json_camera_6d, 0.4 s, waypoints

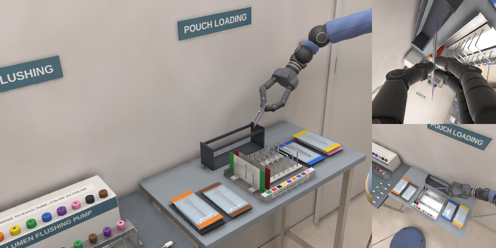R 327 -77 1552, -60 79 -10, 79 57 -24, 0, tips 0 -10 176, 15 10 178, -15 10 178. Base. Camera 859, -6 -90 -44
{"arm": {"position": [0.327, -0.077, 1.552], "rotation": [0.132, 0.217, 0.967, 0.788, 0.569, -0.235], "gripper": 0.000, "thumb": [0.000, -0.010, 0.176], "index": [0.015, 0.010, 0.178], "middle": [-0.015, 0.010, 0.178]}, "base": [0.000, 0.000, 0.000]}

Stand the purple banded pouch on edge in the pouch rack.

{"arm": {"position": [0.313, -0.069, 1.488], "rotation": [0.684, 0.286, 0.671, 0.585, 0.335, -0.739], "gripper": 0.000, "thumb": [0.000, -0.006, 0.174], "index": [0.015, 0.007, 0.176], "middle": [-0.015, 0.007, 0.176]}, "base": [0.000, 0.000, 0.000]}
